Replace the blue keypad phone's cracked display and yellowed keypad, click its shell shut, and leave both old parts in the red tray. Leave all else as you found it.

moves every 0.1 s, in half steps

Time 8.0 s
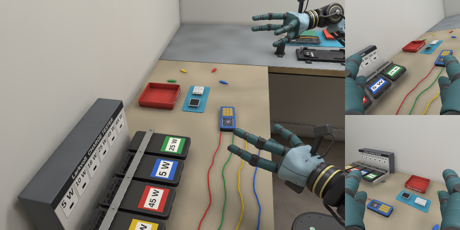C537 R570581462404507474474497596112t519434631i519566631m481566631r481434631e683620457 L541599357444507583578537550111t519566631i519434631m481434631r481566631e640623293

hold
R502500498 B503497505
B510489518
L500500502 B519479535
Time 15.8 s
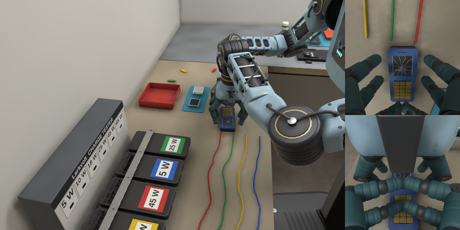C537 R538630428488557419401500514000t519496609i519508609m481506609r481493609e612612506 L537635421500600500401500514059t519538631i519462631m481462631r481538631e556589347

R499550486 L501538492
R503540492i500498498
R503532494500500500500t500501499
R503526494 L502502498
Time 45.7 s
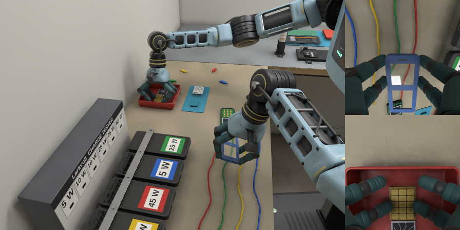C537 R479642456493595470403500524038t519473612i519527612m481521609r481479609e559589484 L530626374470595511406468513040t519528630i519472631m481472631r481528631e572585297

Rm500501501r500498501
Rm500503502r500497502
Rm500504502r500496502
Rm500505503r500496503
Rm500505503r500495503
Rr500495503
Rm500505503r500495503
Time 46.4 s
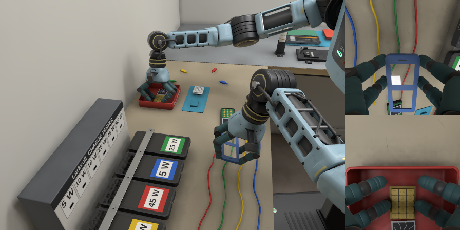C537 R479641456492595470403500524038t519473612i519527612m481524610r481476610e559589484 L531626374470595511406468513040t519528630i519472631m481472631r481528631e572585297

Rm500505502r500495502
R502500500m500505502r500495502
R502490500m500505502r500495502
R502476500r500495502
R502458498
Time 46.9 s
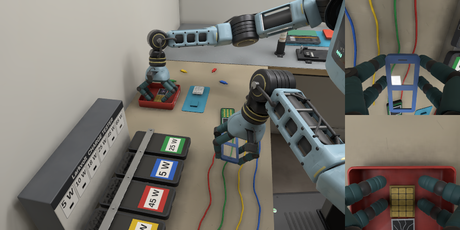C537 R478640456493595470403500524038t519473612i519527612m481529613r481471613e559589484 L530626374470595511406469513040t519528630i519472631m481472631r481528631e572585297

R510444501m500500499r500500499e499494508
R538444506m500499499r500501499
R573456515
R606472524498500500500m500499499r500501499
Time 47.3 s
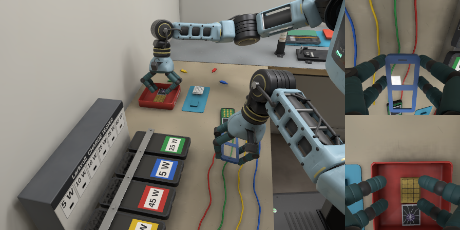C537 R483632457492595470403499524038t519473612i519527612m481528612r481472612e562590489 L530626374470595511406469513040t519528630i519472631m481472631r481528631e572585297

R628486528
R638494531496498500500
R638500529
R622508526498496498500e596510571
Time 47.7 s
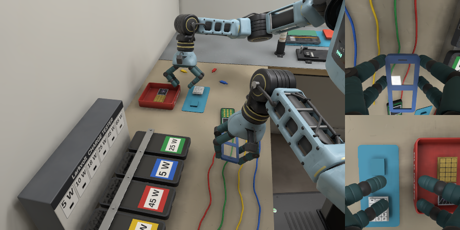C537 R505631463491595469403498524038t519473612i519527612m481527611r481473611e578595506 L531626374470595511406469513040t519528630i519472631m481472631r481528631e572585297

R599516520
R565516510
hold
hold
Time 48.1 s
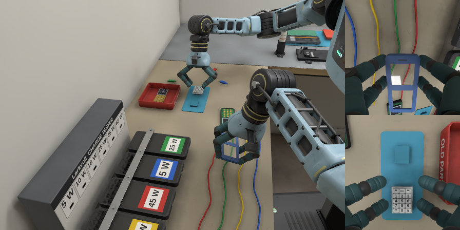C537 R515633464492594468403499523038t519473612i519527612m481527611r481473611e588596513 L531626374470595511406469513040t519528630i519472631m481472631r481528631e572585297

R506500501
hold
hold
R503518506498502500500
R503536512t500502499i500497499m500496499r500504499
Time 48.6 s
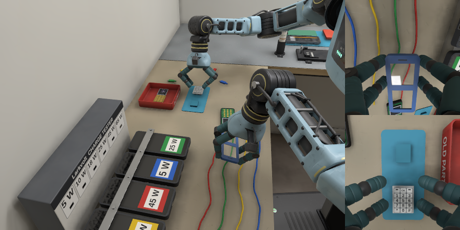C537 R516634465492594468403500523038t519473612i519527612m481527611r481473611e589596513 L530626374470595511406469513040t519528630i519472631m481472631r481528631e572585297

R503542512498502500500t500501498i500499498m500499498r500501498
R503534508t500502499i500497499m500497499r500503499
R502520502t500499500i500501500m500501500r500499500
R502510500t500500499i500501500m500501500r500499500
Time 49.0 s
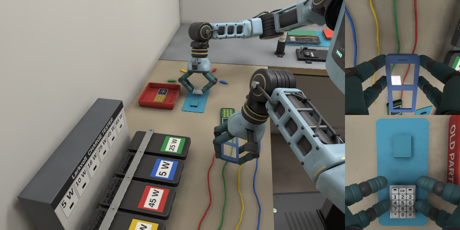C537 R516640466492594467403500524035t519474611i519525610m481525610r481475610e591597513 L530626374470595511406469513040t519528630i519472631m481472631r481528631e572585297

Ri500501500m500501500r500499500
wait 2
Rt500500501
Rt500505500i500497499m500496499r500504499
hold
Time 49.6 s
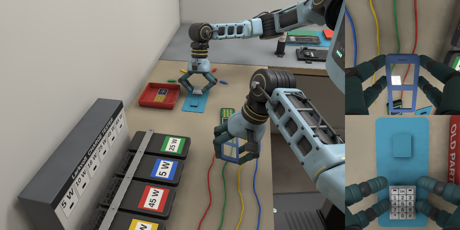C537 R516640466492594467403500524035t519475610i519526610m481526610r481474610e591597513 L530626374470595511406469513040t519528630i519472631m481472631r481528631e572585297

Rt500503499i500497499
Rt500503499i500496499m500495499r500505499
Ri500498499m500498499r500502499
Rt500503498i500496497m500496497r500504497
Ri500496498
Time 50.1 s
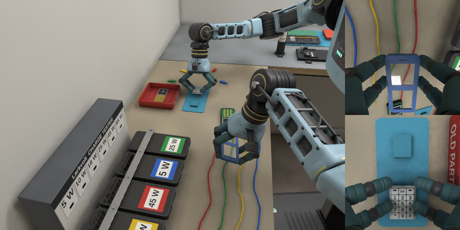C537 R516640466492594467403500524024t519481609i519521609m481521609r481479609e591597513 L530626374470595511406469513040t519528630i519472631m481472631r481528631e572585297

Rt500503499i500496498m500495498r500505498
Ri500496499m500495498r500505498
Rt500502500i500497499m500494498r500506498
R502494498t500502499i500497499m500493497r500507497
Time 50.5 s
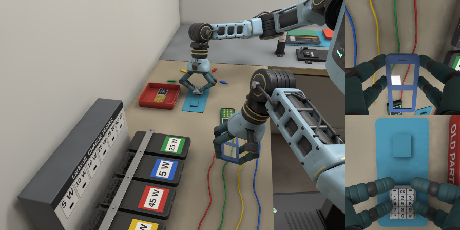C537 R516640466492594467403500524017t519484607i519517607m481521609r481479609e591597513 L530626374470595511406469513040t519528630i519472631m481472631r481528631e572585297

R504474496t500498501i500502502m500497500r500503500
R507452489t500497502
R524444464500498500500m500496500r500504500
R541450434500494500500
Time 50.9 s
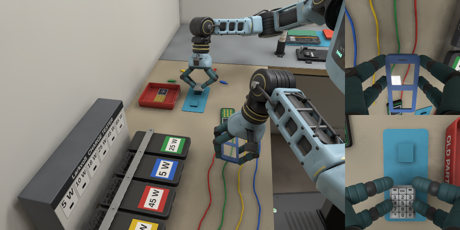C537 R518633463492594467403500524021t519482609i519518609m481521610r481479610e590595514 L530626374470595511406469513040t519528630i519472631m481472631r481528631e572585297

R557468409500492500500m500495499
R566482394500490500500m500495498r500505498 Lr500442451
R569492386498490500500e489530473
R572496382498490500500m500495497r500506497e483536464
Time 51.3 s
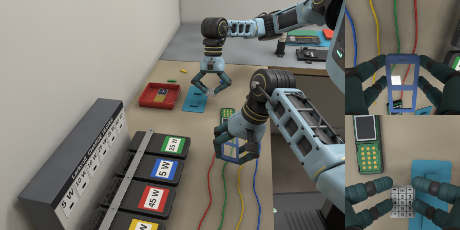C537 R527630447494594467402500519021t519481609i519519609m481521611r481479611e589597512 L530626374470595511406469513040t519528630i519472631m481472631r481528631e572585297

R572500382498490500500m500494497e480538458
R567506390498490500500m500494496r500507496e480536456
R550522418
R533536449m500493496
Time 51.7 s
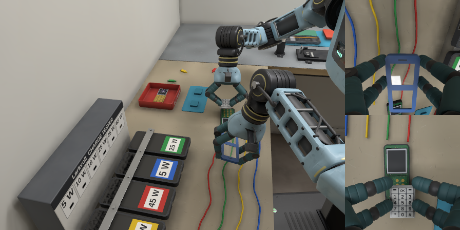C537 R537632431495594467401500514021t519481609i519519609m481521611r481479611e586603506 L530626374470595511406469513040t519528630i519472631m481472631r481528631e572585297

R518534476m500493495r500508495
Rm500492495
Rr500509494
hold
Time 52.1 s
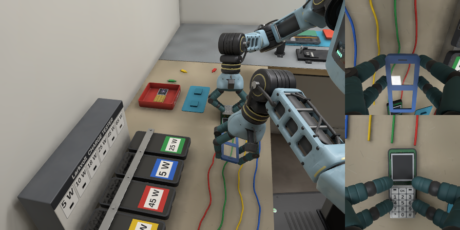C537 R538636429495594466401500514021t519481609i519519609m481521610r481479610e587605505 L530626374470595511406469513040t519528630i519472631m481472631r481528631e572585297

Rm500491494r500509494
hold
R502500500m500490494r500510494
R500506502502498498500r500510493
R500514502m500490493
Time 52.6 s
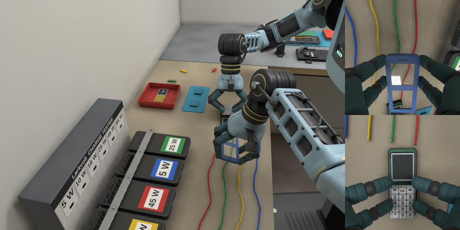C537 R538636429496594466401500513021t519481609i519519609m481521610r481479610e587605505 L530626374470595511406469513040t519528630i519472631m481472631r481528631e572585297

R500516502m500489493r500511493
R502514502502500500500r500511493
R502512502502500500500r500512492
R502510500m500488492
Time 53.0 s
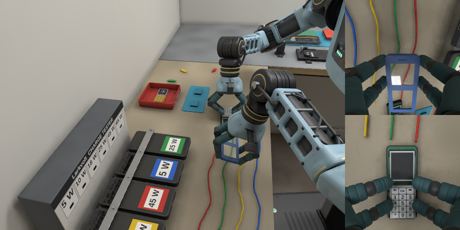C537 R538639429496594467401501513021t519481609i519519609m481521610r481479610e587605504 L530626374470595511406469513040t519528630i519472631m481472631r481528631e572585297

hold
R502504500m500487492
Rr500513491
Rm500487491
Rm500486491r500514491
hold
Rt500494500i500506501m500492492r500509492
Rt500491502i500509503m500494495r500506495
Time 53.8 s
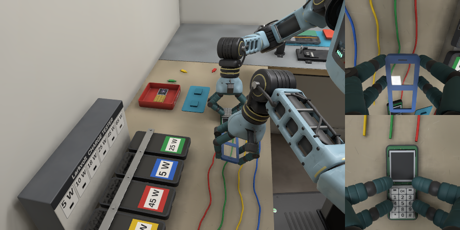C537 R538640429496595468401501513022t519481609i519519609m481521610r481479610e587605504 L531626374470595511406469513040t519528630i519472631m481472631r481528631e572585297

Ri500508503m500495496r500505496
Rt500496502m500496498r500503497
Rm500497499r500502499
Rm500499499r500501499
Rm500500501r500501500
Rm500501501r500499501
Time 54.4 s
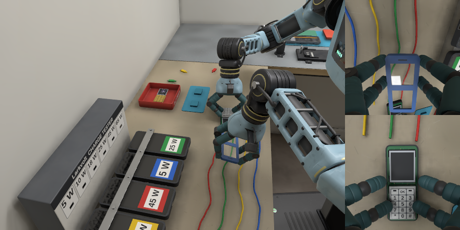C537 R538640429497595468401501513038t519473612i519527612m481521608r481479608e588605504 L530626374470595511406469513040t519528630i519472631m481472631r481528631e572585297

Rm500502502r500498501
Rm500503502r500497502
Rm500504502r500496502
Rm500504502r500495502
Rm500504502
Rm500503501
R502496500
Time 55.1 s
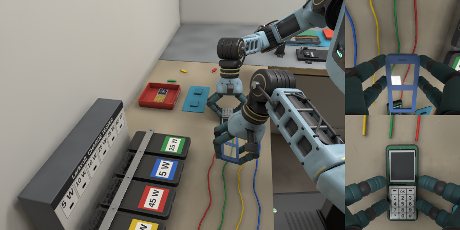C537 R538640429497595468401501513038t519473612i519527612m481527612r481473611e588605504 L530626374470595511406469513040t519528630i519472631m481472631r481528631e572585297

R502476500
R501454506
R505438533
R510436563502500500500 L504498504
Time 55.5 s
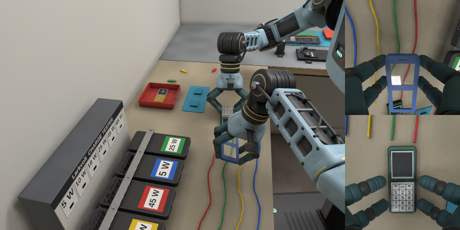C537 R538634431496595468401501513038t519473612i519527612m481527612r481473611e587604505 L530626374470595511406469513040t519528630i519472631m481472631r481528631e572585297

R515454596e544452563 L507500533498500496500
R519474616e565442573 L511502569495500487500
R517490616504500500500 L516504606494500481500
R514496604 L520504628492500477500
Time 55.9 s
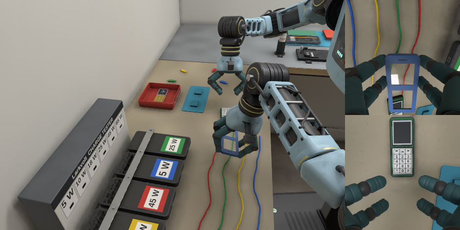C537 R541629447496595468401500513038t519473612i519527612m481527612r481473611e596595517 L532626383475596509404474513040t519528630i519472631m481472631r481528631e566587306

R511498569 L521504639490500475500
R507498537 L522504643491498473500
L524504643491498473500
L523508637492498475500
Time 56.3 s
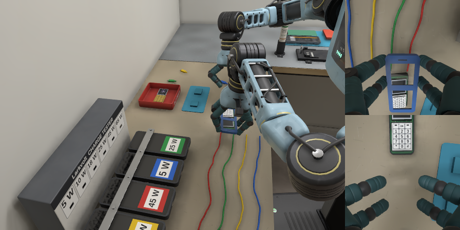C537 R542629456496595470401500513038t519473612i519527612m481527612r481473611e601588522 L535627405490599503401489513040t519528630i519472631m481472631r481528631e556588330

L520522608494500481500
L515532576497500488500
L510530541499500494500
R502498496
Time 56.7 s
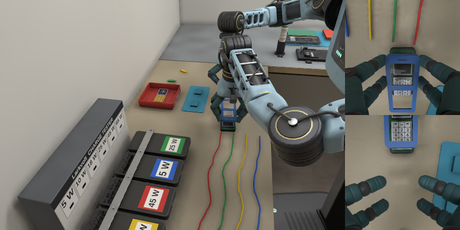C537 R542629456496595470401500513038t519473612i519527612m481527612r481473611e601588522 L537631420499600500401499513040t519528630i519472631m481472631r481528631e555588346

hold
hold
hold
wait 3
L500498496
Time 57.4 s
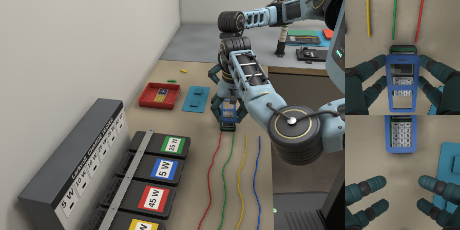C537 R542629456496595470401500513038t519473612i519527612m481527612r481473611e601588522 L538632421499600500401499513040t519528630i519472631m481472631r481528631e556589347

R502500496
hold
L502498496
R502498498
hold
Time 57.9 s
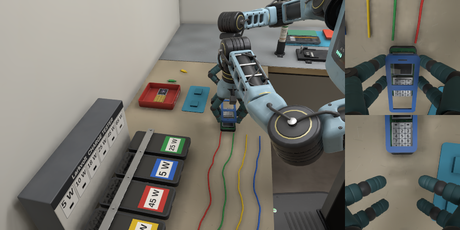C537 R542629456496595470401500513038t519473612i519527612m481527612r481473611e601589522 L537632421499600500401499513040t519528630i519472631m481472631r481528631e556589347

hold
Rt500503498i500497498m500497498r500503498 L500512498
L498526496500500498500
Rm500497498r500503498 L498532496
Rt500503499i500497498m500497498r500504499 L500530496
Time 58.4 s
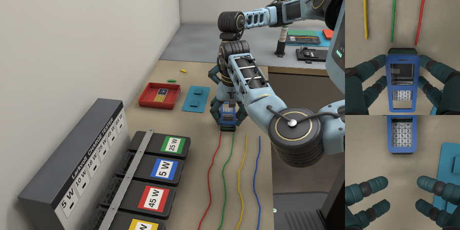C537 R542629456496595470401500513033t519475610i519525610m481525610r481475610e601589522 L537635420500600500401500513040t519528630i519472631m481472631r481528631e556590347

Rt500504500i500497499m500497499 L502524498
Rt500503499i500497499m500497499 L502516498
Rt500502499i500497499m500497499r500503499 L502510498
Ri500498500m500498500r500501500 L502504498
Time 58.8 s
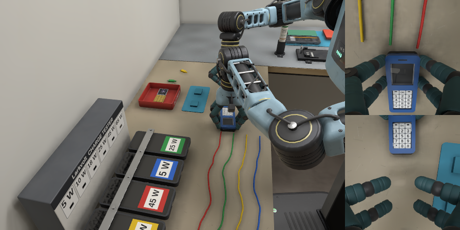C537 R542629456496595470401500513027t519479609i519522609m481522609r481479609e601589522 L537639420500600500401500513040t519528630i519472631m481472631r481528631e557591347

Ri500499500
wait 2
Lt500476492i501538481m501538481r501463483
Lt500501500i500500501m500500501r500501500
Lt500502500i500498500m500498500r500502500
Lt500504500i500496500m500496500r500504500
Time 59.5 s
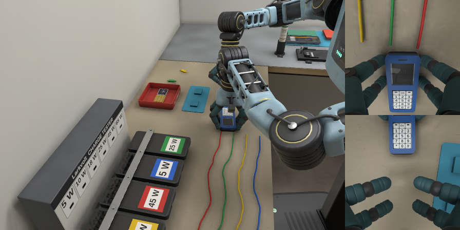C537 R542629456496595470401500513026t519479609i519521609m481521609r481479609e601589522 L537639420500600500401500513045t519531630i519469631m481469631r481531631e557591347

Lt500506500i500493499m500493499r500506500
Lt500507500i500493499m500493499r500507500
Lt500505500i500495500m500495500r500505500
Lr500502500
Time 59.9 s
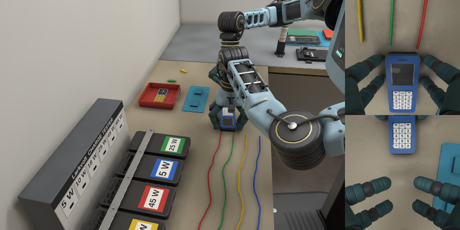C537 R542629456496595470401500513026t519479609i519521609m481521609r481479609e601589522 L537639420500600500401500513058t519537630i519463631m481463630r481537631e557591347

L502484498t500500501i500500501
L502460496
L500440480504500504500
L495430449507500511500
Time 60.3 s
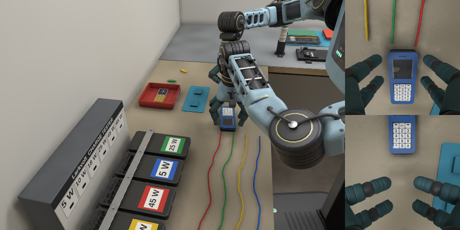C537 R542629456496595470401500513026t519479609i519521609m481521609r481479609e601589522 L537633419499600501401499513058t519537631i519463631m481462631r481537631e556590346

L490436413508500519500
L489452382512500525500
R500500480 L487468364513500529500
R495500447 L488478356513500531500
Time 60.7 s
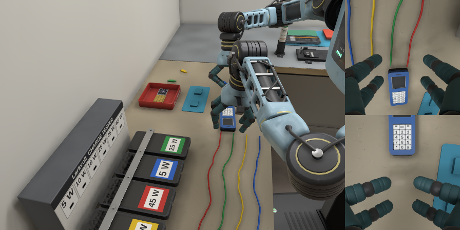C537 R542629454496595470401500513026t519479609i519521609m481521609r481479609e601589521 L534625401485599508402484512058t519537631i519463631m481462631r481537631e557588327

R491502411500500500500 L487484364511500529500
R487504382 L489486380510500525500
R485504368498500500500 L493490411506500519500
R483504362 L497494447
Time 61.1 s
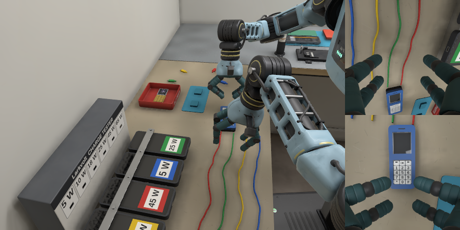C537 R539630436497595469401501513026t519479609i519521609m481521609r481479609e590599511 L532623384472595513405470511058t519537631i519463631m481462631r481537631e566587305

R488514378 L500496476
R491530411e461538430 L501498492500500502500
R497536445t500500501
hold
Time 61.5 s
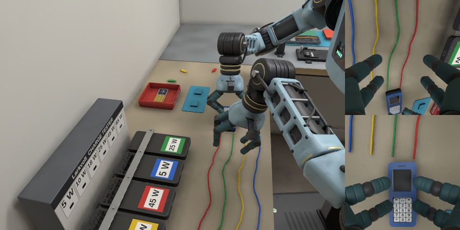C537 R537634422497595469401501513026t519479609i519521609m481521609r481479609e581606499 L532623382470595514406469511058t519537631i519463631m481462631r481537631e568586302

hold
hold
hold
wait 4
R500500502
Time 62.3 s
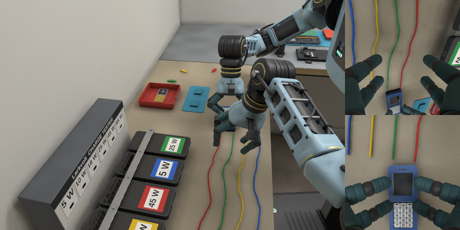C537 R538635422496595469401500513026t519479609i519521609m481521609r481479609e582607498 L532623382470595513406469511058t519537631i519463631m481462631r481537631e568586302

L502500500
hold
R502498500
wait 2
R502510500
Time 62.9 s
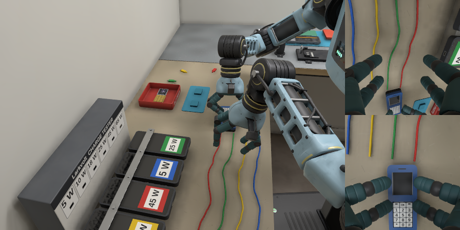C537 R537635422496595469401500513026t519479609i519521609m481521609r481479609e582607498 L532623382470595513406469511058t519537631i519463631m481462631r481537631e568586302

R504522500
R504530500500500502500
R502532500
R502530500
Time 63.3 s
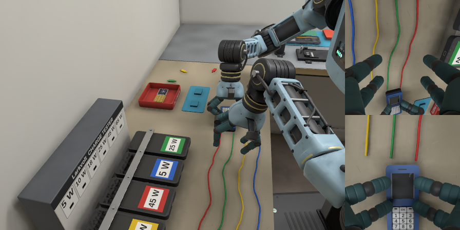C537 R537639422496595469401500513026t519479609i519521609m481521608r481479608e583607499 L532623382470594513406469511058t519537631i519463631m481462631r481537631e568586302

R502528500
R502530500
L500500502
R500518502m500500504r500499504
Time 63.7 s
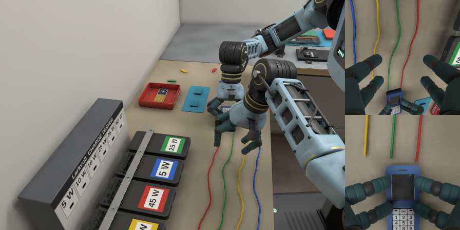C537 R538640422495595470401499513026t519479609i519521609m481521606r481479605e583607498 L532623382470594514406469511058t519537631i519463631m481462631r481537631e568586302

R502504502r500499505
R502488502m500500505r500499506
R502476502m500500505r500499506
R502476500m500500504
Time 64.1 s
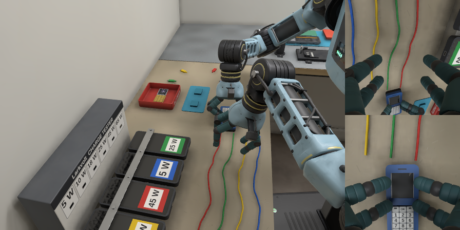C537 R537638422496595469401500513026t519479609i519521609m481521610r481478611e582607499 L532623382470595513406469511058t519537631i519463631m481462631r481537631e568586303

Rm500500501r500500502
Rm500500498r500501498
R502494500m500500498
hold
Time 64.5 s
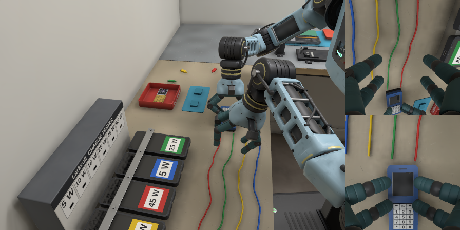C537 R538636422496595469401500513026t519479609i519521609m481521610r481479610e582607499 L532623382470594514406469511058t519537631i519463631m481462631r481537631e568586303

hold
R501468506t500495500i500505501m500505500r500495500
R501438514t500486508i500514509m500514508r500485508e486486501
R498416540t500486508r500486508e490476517
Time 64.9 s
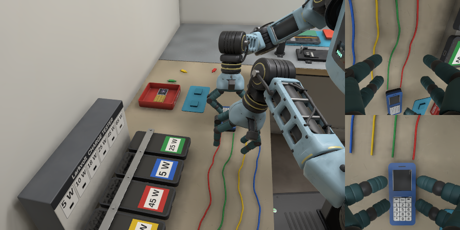C537 R537631423495595468401500513040t519471614i519528613m481528613r481472613e581605499 L532623382470595513406469511058t519537631i519463631m481462631r481537631e568586302

R498416566
R496426580m500505503
R497440578e513446557
R499460556e510452545
